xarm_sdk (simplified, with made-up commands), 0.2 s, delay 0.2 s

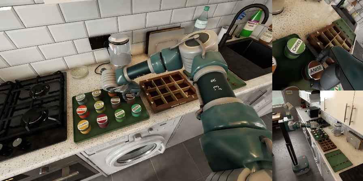R 547 -152 962, -1 0 -100, 33 -95 -1, 45, tips 15 16 124, 24 76 125, 6 75 125, -10 40 61, -21 40 55. Base. Head -20 49. Camera 128 -30 1507, 62 -23 -75, -34 -94 0
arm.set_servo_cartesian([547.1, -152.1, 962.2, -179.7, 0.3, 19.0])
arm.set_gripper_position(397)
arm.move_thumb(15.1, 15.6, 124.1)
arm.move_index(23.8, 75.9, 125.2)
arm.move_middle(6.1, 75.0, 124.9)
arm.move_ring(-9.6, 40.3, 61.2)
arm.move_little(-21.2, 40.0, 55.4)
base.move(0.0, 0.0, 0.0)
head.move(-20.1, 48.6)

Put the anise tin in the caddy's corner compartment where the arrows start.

arm.set_servo_cartesian([547.5, -152.4, 978.2, -179.7, 0.3, 19.0])
arm.set_gripper_position(264)
arm.move_thumb(16.3, 33.5, 121.2)
arm.move_index(22.6, 65.6, 123.3)
arm.move_middle(6.1, 66.5, 122.9)
arm.move_ring(-9.5, 40.3, 57.4)
arm.move_little(-20.9, 40.6, 52.1)
